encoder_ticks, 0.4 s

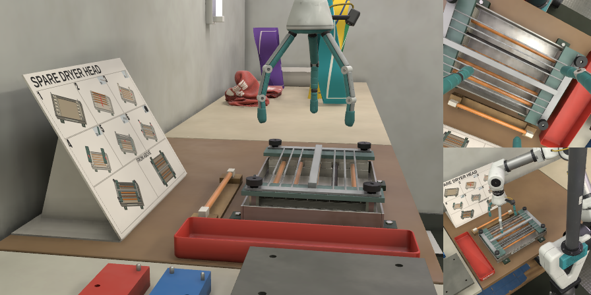R joints 148 6 -127 93 -37 69 151, 458 93 158, 0 0 -100, 4 100 0, 157, tips 0 -85 200, 74 42 200, -74 42 200. Torso joints 252. Camera 368 1149 325, 22 -95 -21, -97 -23 0
3732,2121,600,3109,1632,2835,3763,157,0,-85,200,74,42,200,-74,42,200,252

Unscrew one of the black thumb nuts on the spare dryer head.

3625,1934,558,2854,1687,2852,3840,127,0,-67,200,60,35,200,-60,35,200,252
